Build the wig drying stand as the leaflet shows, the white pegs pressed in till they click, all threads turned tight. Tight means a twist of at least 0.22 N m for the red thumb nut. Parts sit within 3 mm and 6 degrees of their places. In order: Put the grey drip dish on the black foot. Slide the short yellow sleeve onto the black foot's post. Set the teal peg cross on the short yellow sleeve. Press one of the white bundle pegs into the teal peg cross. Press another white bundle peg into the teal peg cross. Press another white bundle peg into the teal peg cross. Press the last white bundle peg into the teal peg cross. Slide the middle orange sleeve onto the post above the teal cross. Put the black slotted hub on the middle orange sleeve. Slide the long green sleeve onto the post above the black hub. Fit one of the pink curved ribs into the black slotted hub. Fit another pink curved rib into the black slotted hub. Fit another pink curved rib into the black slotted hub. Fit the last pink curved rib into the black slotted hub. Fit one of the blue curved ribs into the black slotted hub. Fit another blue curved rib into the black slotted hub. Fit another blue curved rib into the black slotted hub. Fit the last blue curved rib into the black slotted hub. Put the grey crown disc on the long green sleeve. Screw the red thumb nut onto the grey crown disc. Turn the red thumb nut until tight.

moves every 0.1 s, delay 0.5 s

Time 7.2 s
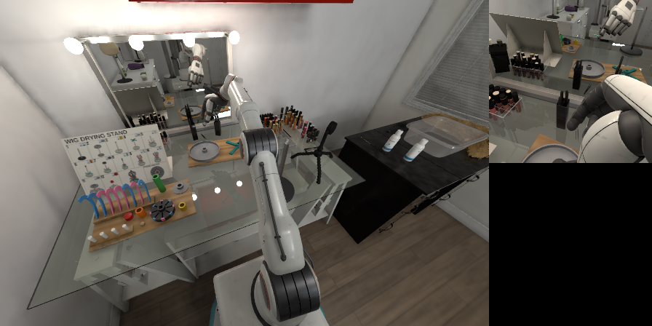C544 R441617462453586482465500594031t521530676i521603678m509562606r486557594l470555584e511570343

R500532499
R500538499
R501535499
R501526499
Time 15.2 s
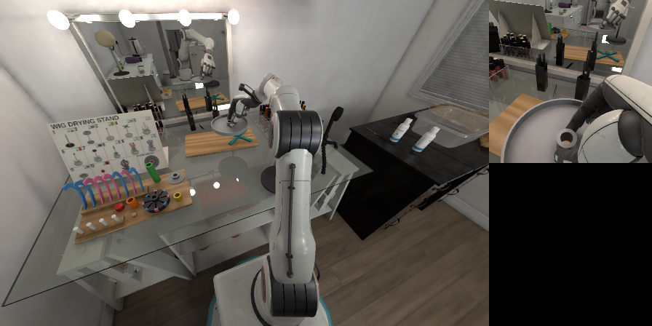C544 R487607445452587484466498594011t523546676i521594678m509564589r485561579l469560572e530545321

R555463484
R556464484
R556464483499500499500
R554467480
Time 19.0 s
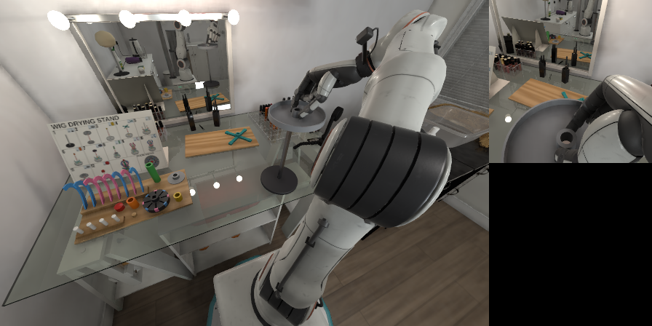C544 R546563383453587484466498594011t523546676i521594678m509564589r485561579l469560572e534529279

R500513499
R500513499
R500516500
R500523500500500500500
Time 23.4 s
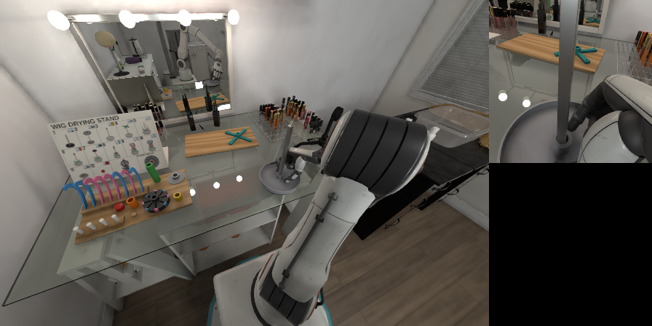C544 R549643384452586485466498594033t520528676i521602678m509562603r486558592l469557582e544534294

R500483448498498500500
R484487455498497500500
R467492464498496500500
R451496474498495500500
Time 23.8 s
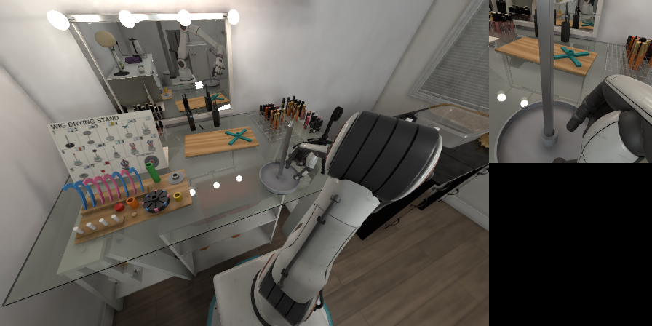C544 R558634376452587485466497594029t521531676i521602678m509562605r486557594l469556584e543532286

R439499481498494500500
R433500484499494501500
R432500485499494501500
R433500487498494500500
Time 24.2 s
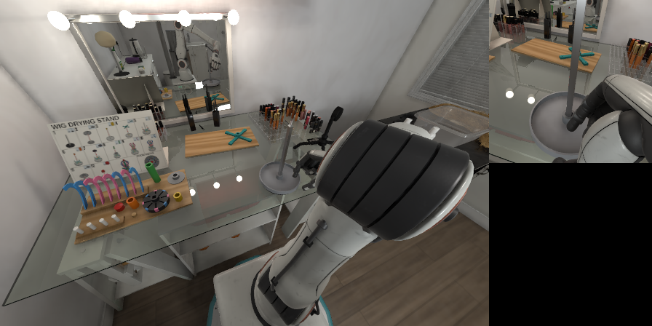C544 R556627356453587485464497593029t521532676i521602678m509562605r486557594l470556584e531529273

R437499492496493500500
R439499497496492500500
R441502502497493499500
R441504505499495499500
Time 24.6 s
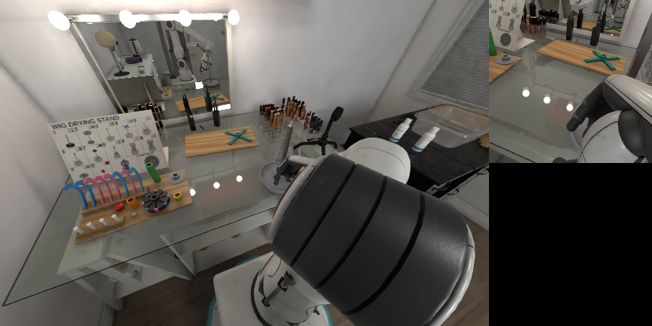C544 R530627347455587480457499590029t521532676i521602678m509562605r486557594l470556584e517530257

R437507510501497502500
R435510513503499504500
R433512513505500505500
R434511512506501505500
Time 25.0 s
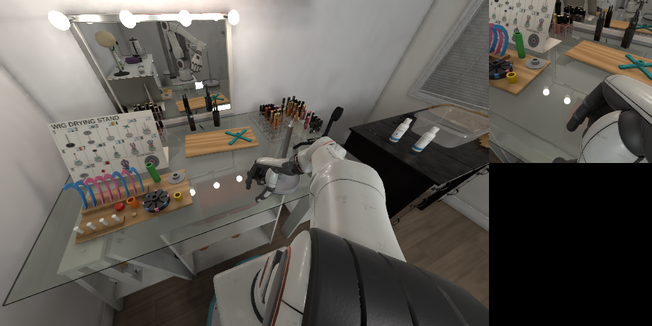C544 R503627344461587469447506585029t521532676i521602678m509562605r486557594l470556584e521532247

R434510514504500504500
R435509515503498503500
R441508514502498502500
R449507512501499502500
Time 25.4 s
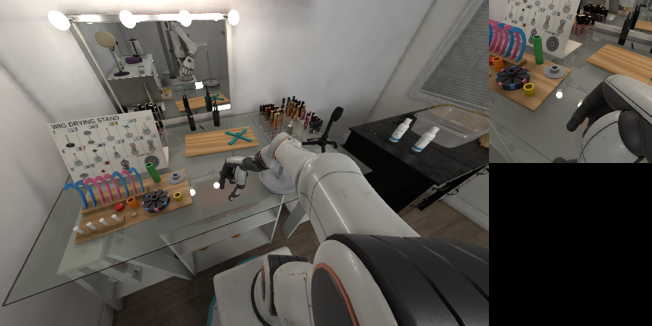C544 R476631348462587467442506581029t521532676i521602678m509562605r486557594l470556584e529530253

R464504508501499502500
R477502505
R489500502
hold
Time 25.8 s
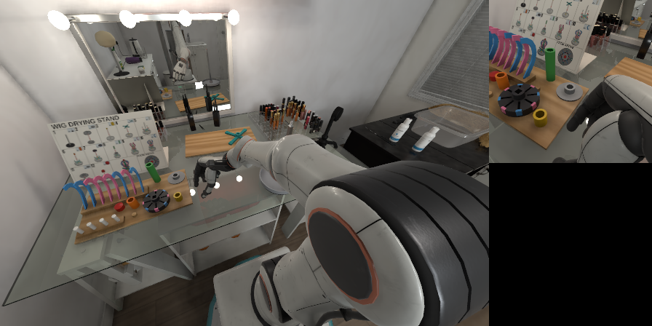C544 R448636355462587469439501579029t521532676i521602678m509562605r486557594l470556584e527529270

hold
hold
hold
hold
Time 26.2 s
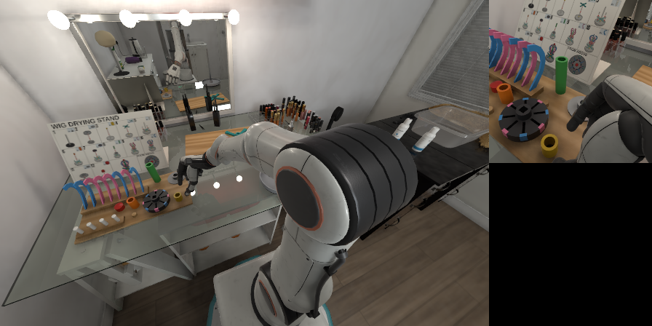C544 R434638358462587468437501578029t521532676i521602678m509562605r486557594l470556584e524529277

R502500500
hold
R501499500
hold
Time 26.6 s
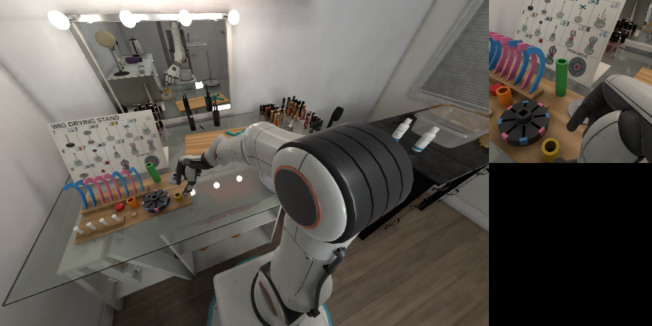C544 R434638358461587469438500578029t521532676i521602678m509562605r486557594l470556584e524529277

hold
R498502498
R495505496
R492510493
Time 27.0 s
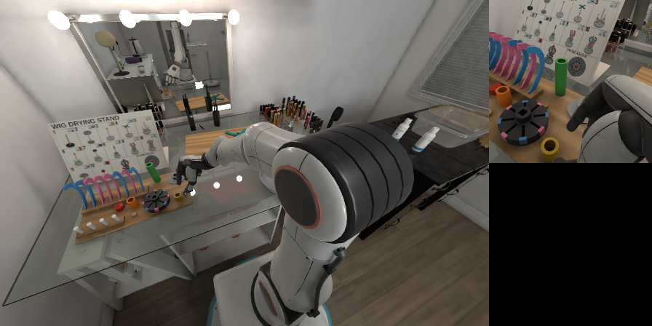C544 R434638358461587469438500578029t521532676i521602678m509562605r486557594l470556584e524529277

R491513492
R492514492
R493513493
R496509496
R498505498
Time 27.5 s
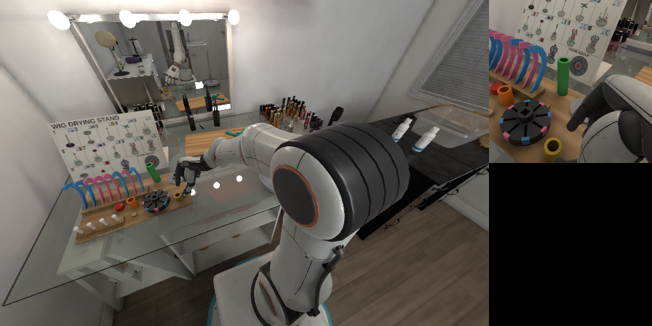C544 R432640356461587469438500578029t521532676i521602678m509562605r486557594l470556584e523529278

hold
hold
hold
Rt500504500i500493499
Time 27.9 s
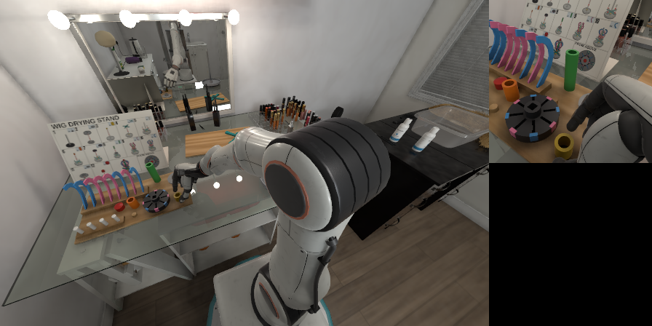C544 R429646354461587469438500578029t521532676i521602678m509562605r486557594l470556584e521530280

hold
Ri500494500
Rt500503500i500496500
Rt500503500i500496500
Rt500503500i500495500
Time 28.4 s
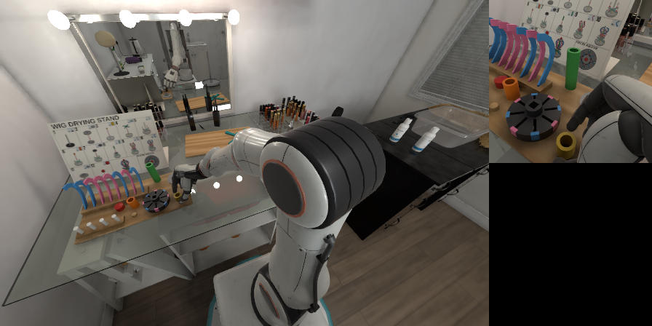C544 R428647354461587469438500578028t521532676i521601678m509562605r486557594l470556584e521530281

Rt500504500i500495500
Ri500495500
Rt500504500i500495500
Rt500504499i500495498
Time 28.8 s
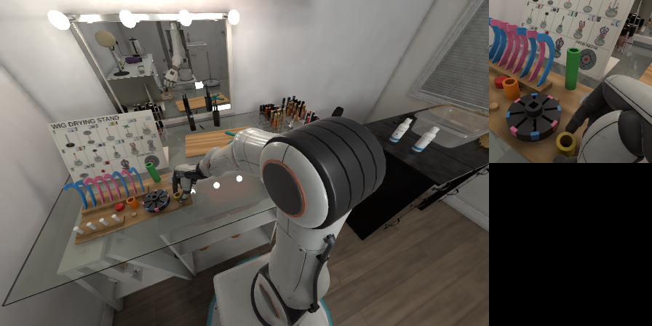C544 R428647354461587469438500578020t521537676i522594678m509562605r486557594l470556584e521530281

Rt501515496i502484495m500500497r500501497l500500497
Rt502527492i504474491m500500495r500500496l501500496
Rt503530490i505472489r500500496l501501496
Rt502531490i505472489m500500495r500500496l501501496
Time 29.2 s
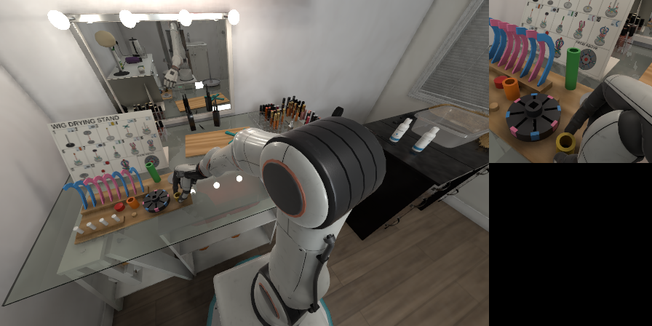C544 R428647354461587469438500578015t522540677i522590679m509562605r486557594l470556584e521530281

Ri505472489m500500496r500500496
Rm500500496r500501496l501501497
Rt503531490m500500496r500501496l500501497
R501497500
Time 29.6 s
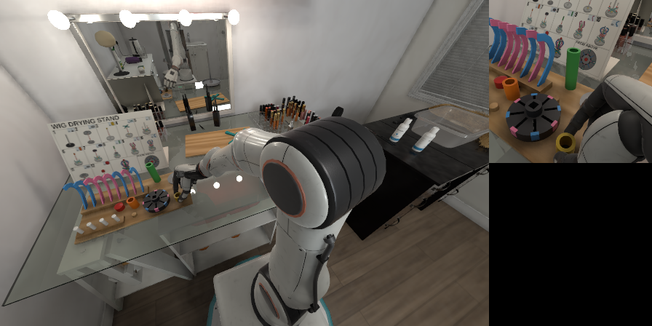C544 R428647354461587469438500578012t522541676i522587678m509562601r486557590l470556581e521530281

R501494500m500500496r500501496l500501497
R504487501m500500496r500501496l500501497
R510479504
R520473510m500501497r499502498l500501498
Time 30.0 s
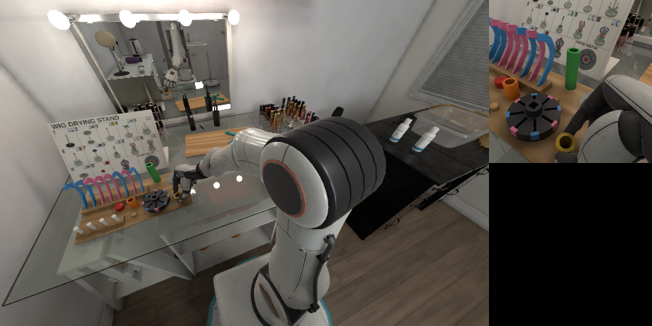C544 R428647354461587469438500578012t522541676i522587677m509563596r486558585l470557577e521530281

R531468516500501500500
R542466521
R550465526500501499500m500501499r500502499
R554466528499501499500
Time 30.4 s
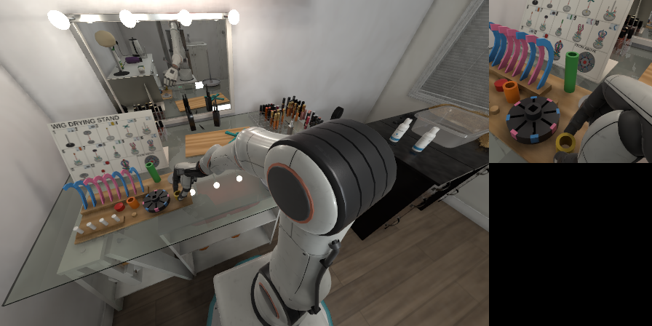C544 R430641354461587469438500578012t522541676i522587677m509563592r486558581l469559573e523529277

R554465529499501499500
R554465529
R554466528499501499500
R554467527499501499500
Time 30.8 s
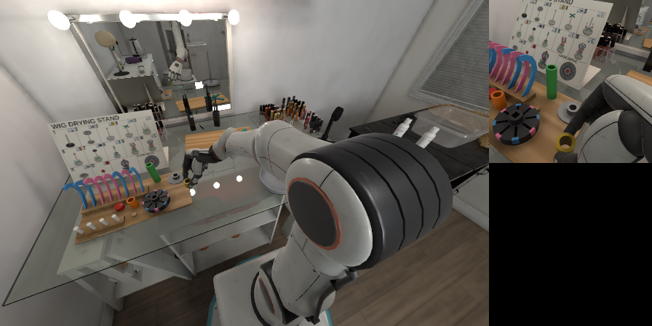C544 R447627364460587471440499580013t522541676i522587677m509564590r486560580l469559572e527529271

R554465527500501499500
R555465525
R556465522499501499500
R558465519
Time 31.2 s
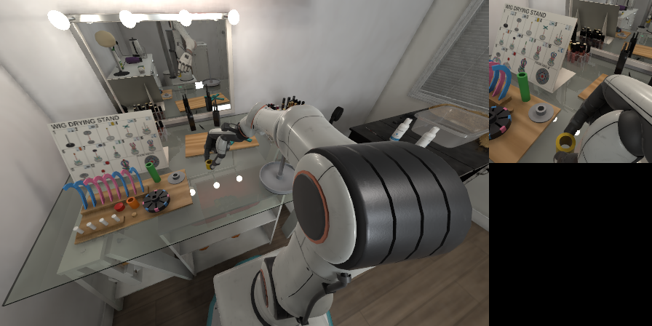C544 R470612376459586471442499581013t522541676i522587677m509565589r486561579l469559572e527529271

R558465517499501499500
R558465516
R558464516500501500500
R558465515499501500500
